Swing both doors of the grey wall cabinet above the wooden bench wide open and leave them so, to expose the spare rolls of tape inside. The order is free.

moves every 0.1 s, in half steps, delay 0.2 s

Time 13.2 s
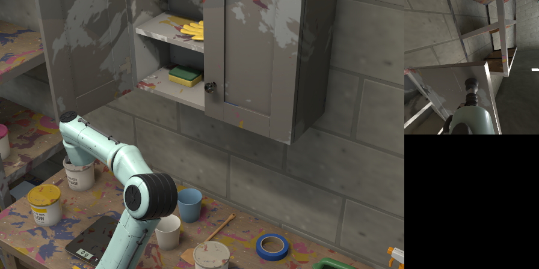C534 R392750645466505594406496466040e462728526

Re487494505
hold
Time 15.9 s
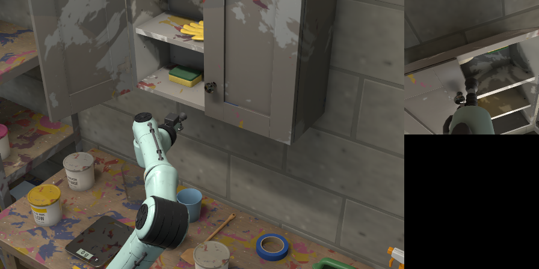C534 R486750642548500588412495548040e472734508

R534498500501514498500
R517498500501508498500
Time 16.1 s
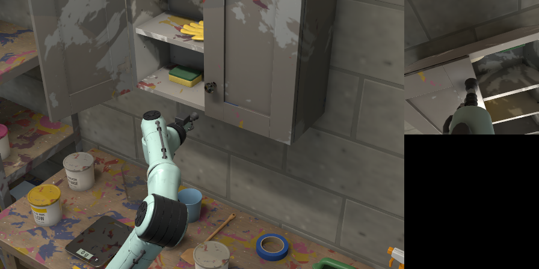C534 R491750642552500585415495552040e472734508

R504496501500504500500
R500498500
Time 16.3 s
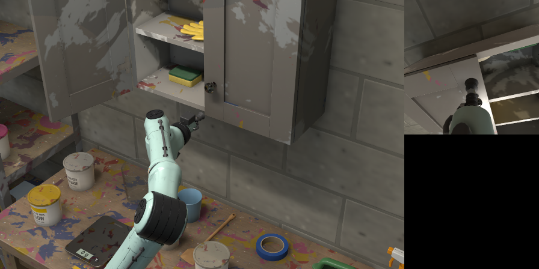C534 R495750642557499582418496556040e471733510

R498498499
hold
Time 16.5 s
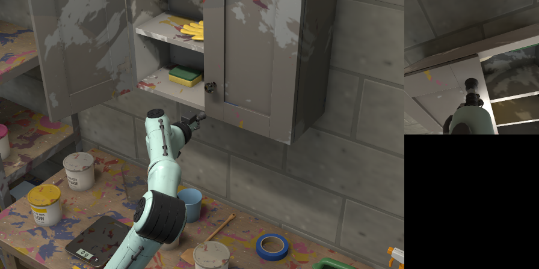C534 R495750642557500582418495557040e471733511

hold
hold
hold
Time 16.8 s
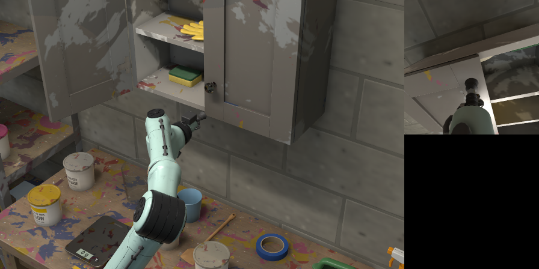C534 R495750642557500582418496557040e471733511

R499498502500500500460
R503498507
R508498516
R512498524
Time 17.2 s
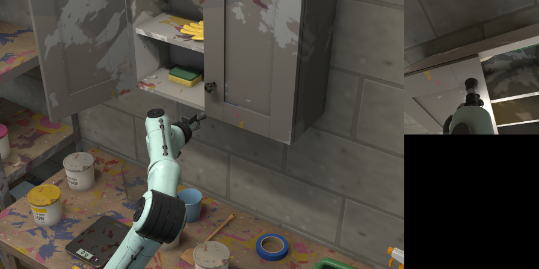C534 R496750643557500582418495557040e471733512

R515498528e513506527
R516498526e516508526
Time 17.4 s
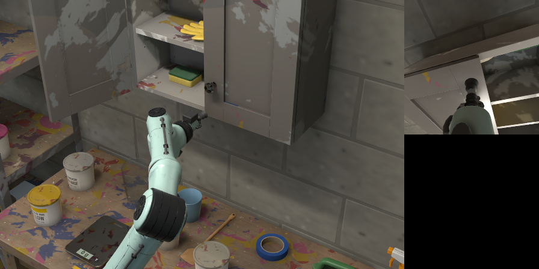C534 R497750645557500582418495557000e471733514

R514498522e512506521
R508498516
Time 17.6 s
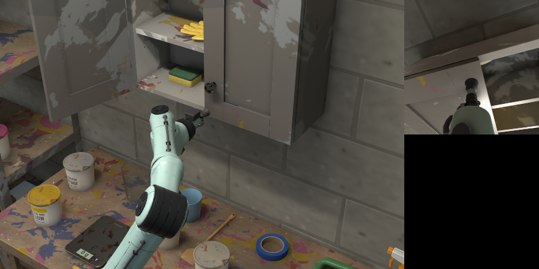C534 R499750648557500582418495557000e473734517

R505498511
R504496505
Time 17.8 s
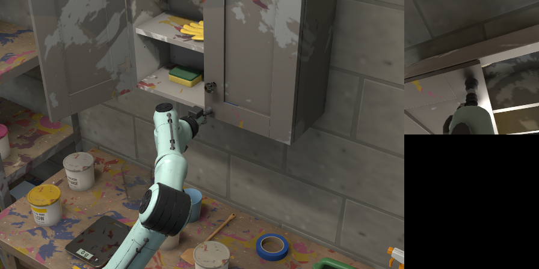C534 R501750651557500582418495557000e474735519

hold
hold
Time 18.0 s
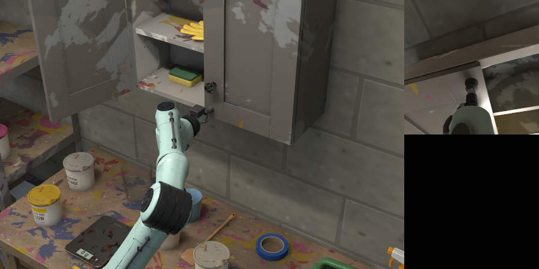C534 R501750651557500582418495557000e474735520

R496496495500498500500
R491496489500494500500
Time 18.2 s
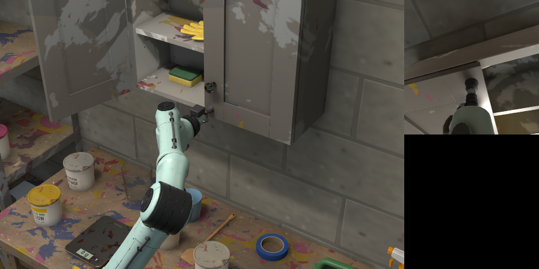C534 R501750651557500582418495557000e474735520

R485496477500490500500
R479496468500486500500
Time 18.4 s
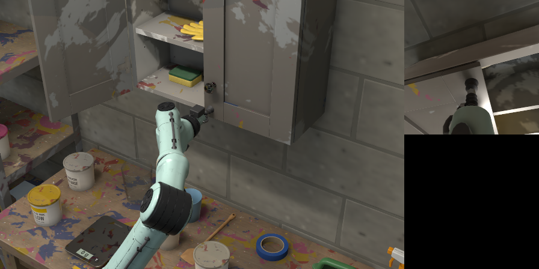C534 R501750651556500583417495556000e474735519

R474496454500480500500e513514438
R471496445500474500500
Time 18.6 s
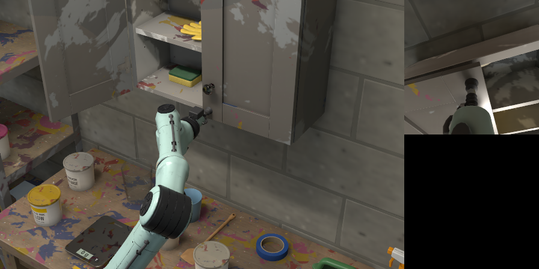C534 R499750647551500586414495551000e474735514

R470498432500470500500
R472498423500468500500
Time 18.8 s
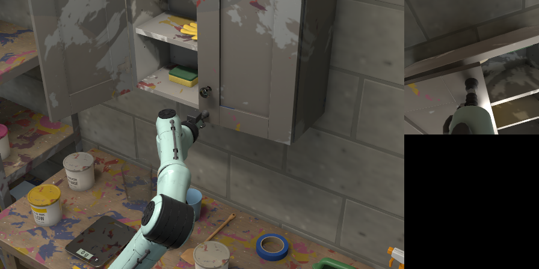C534 R495750642542500591409496542000e476737505

R477498419500466500500
R481496420500464500500
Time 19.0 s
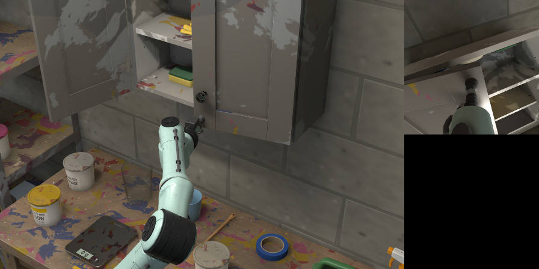C534 R492750633531500595405496531000e476739494

R487496419500466500500
R491496420500466500500
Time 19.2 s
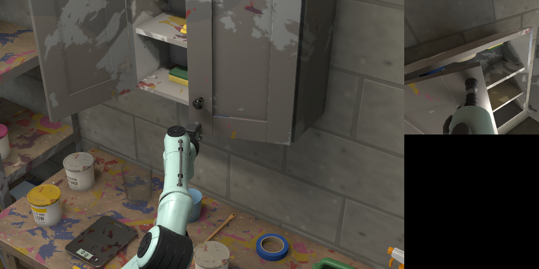C534 R490750627521500598402496521000e475740489

R497496419500466500500e454506440
R503496416500466500500e465512446
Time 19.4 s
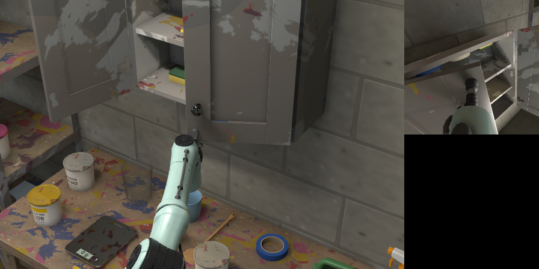C534 R489750617508500600400496508000e469741480

R510498414500464500500e482522450
R517498411500464500500e498530452
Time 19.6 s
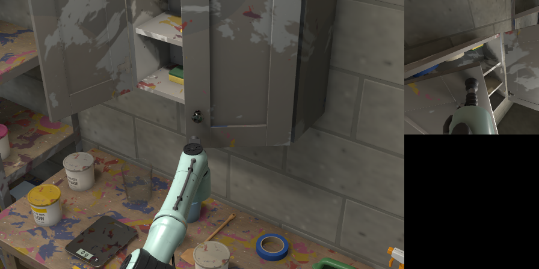C534 R489750606491500600401495491000e463743470

R525498410500464500500e512536457
R534496408500464500500e524542463
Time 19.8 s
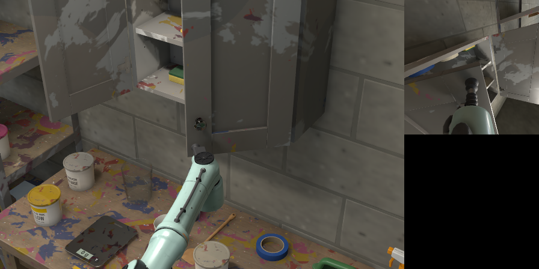C534 R491750596477500597403495477000e462746465

R541496412500464500500e537546472
R550496413500464500500e548548481
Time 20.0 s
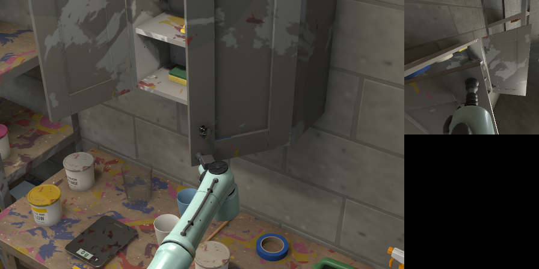C534 R495750585463500593407495463000e464750460

R558496416500464500500e557550492
R563496422502464501500e566552503
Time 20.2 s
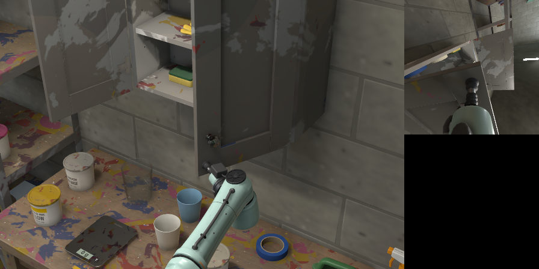C534 R500750575451500587413495451000e469756458

R570496427500464500500
R575496433501466498500
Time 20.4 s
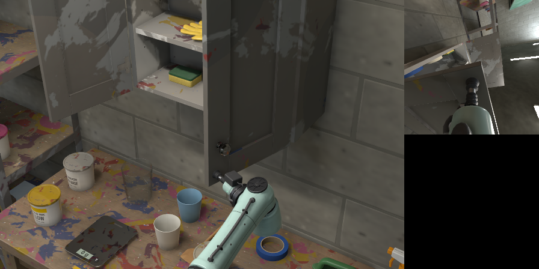C534 R506750568442500581419495442000e473758458

R574498445500468500500
R568498457500472500500
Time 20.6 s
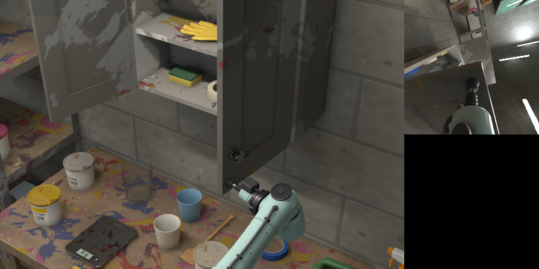C534 R516750558429500570430496429000e485767461

R555498471500478500500
R542498479500482500500
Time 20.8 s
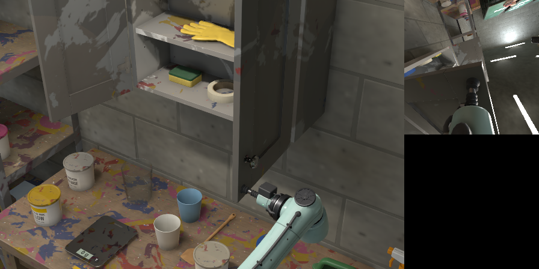C534 R524750553421500561439496421000e493772466

R527498487500488500500
R515498493502494501500
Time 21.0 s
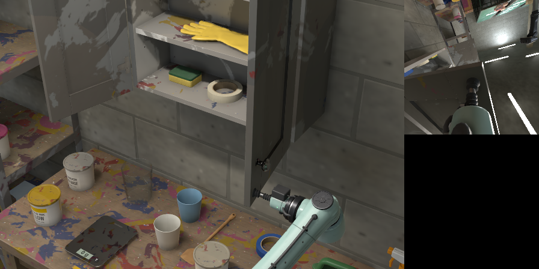C534 R530750551417500555445495417000e498775471

R505498496
R500498500500500500500
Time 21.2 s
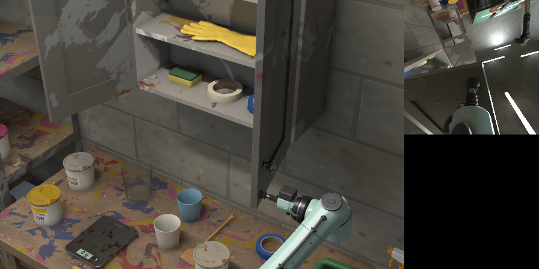C534 R532750550415500553447495415000e500776473

hold
hold
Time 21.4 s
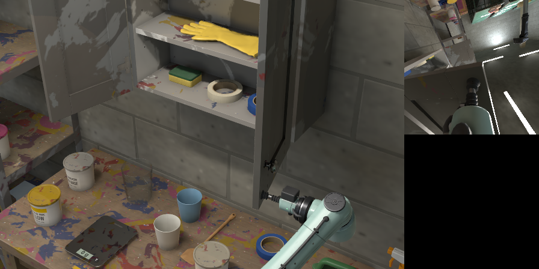C534 R532750549415500552448495415000e500776473

R501500498502502501530
R510500493502504501500
R525502486502508501500
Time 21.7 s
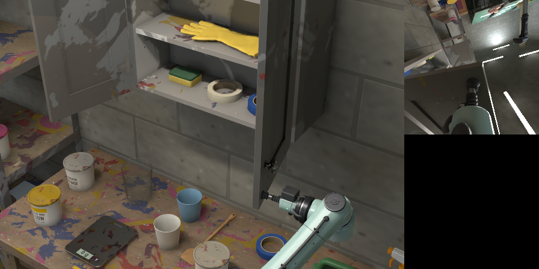C534 R532750549415500553448495415000e500776473

R535504478503512502500e504508501
R551506470504514505500e508510503
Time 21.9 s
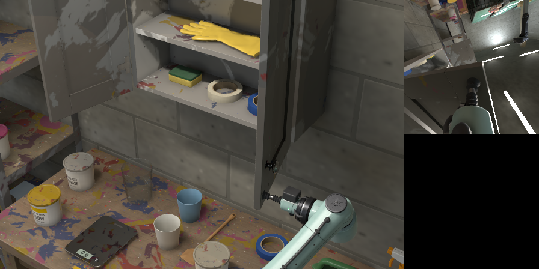C534 R534750549416499554446495416040e501777473

R561506463504516505500
R568508460505520506500
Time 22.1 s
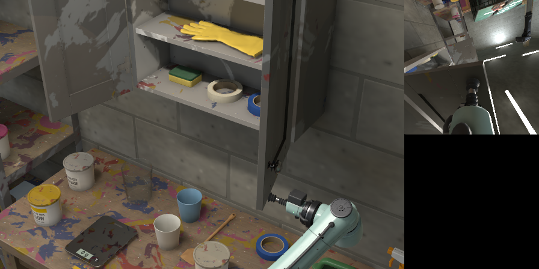C534 R539751546419498558442496419040e502778474

R567508462505520506500
R556506466505516506500
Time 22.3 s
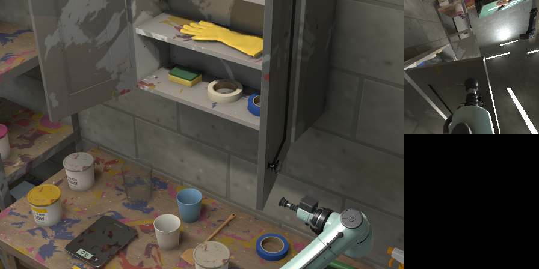C534 R547752542423495563437496423040e503781474

R543504474504514505500
R527504483503510502500
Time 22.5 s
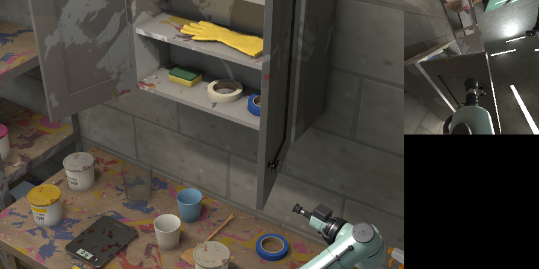C534 R555753538428492569431495427040e505783476

R514502488502506501500
R504498495
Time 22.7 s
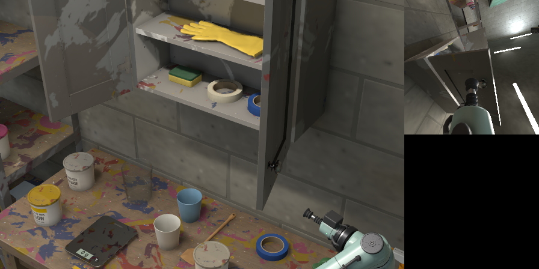C534 R560754535431489572428495431040e506784477

hold
hold
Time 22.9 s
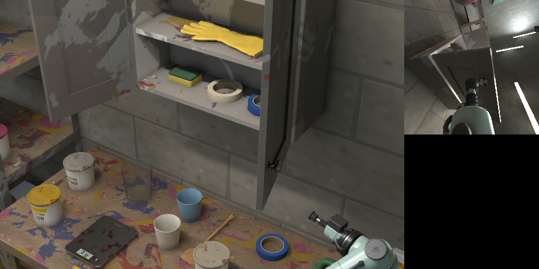C534 R561754534433489573427495432040e506784477

hold
hold
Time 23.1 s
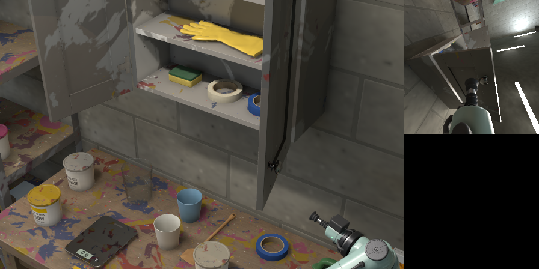C534 R561754534433489573427495432040e507784477

hold
R494496501
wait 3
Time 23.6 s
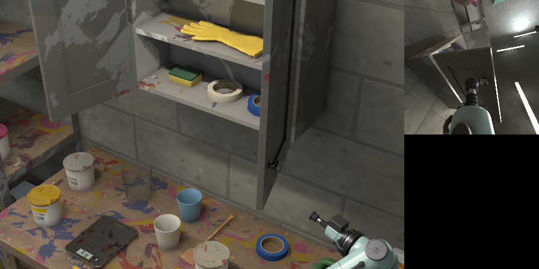C534 R561754534433489573427495432040e506784477

hold
hold
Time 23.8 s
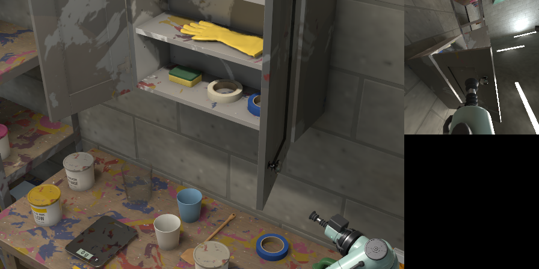C534 R561754534433489573427495432040e506784477

hold
hold
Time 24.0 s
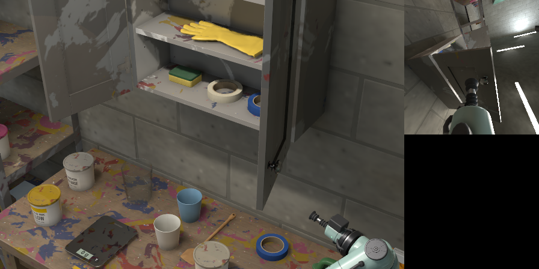C534 R561754534433489573427495432040e506784477

hold
hold
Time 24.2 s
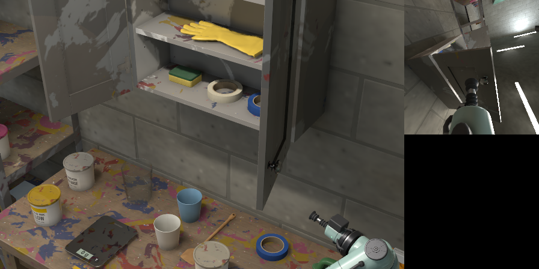C534 R561754534433489573427495432040e506784477

hold
hold
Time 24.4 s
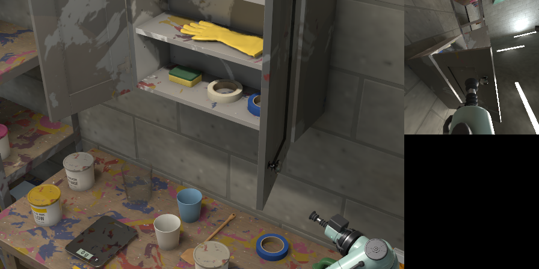C534 R561754534433489573427495432040e506784477

done
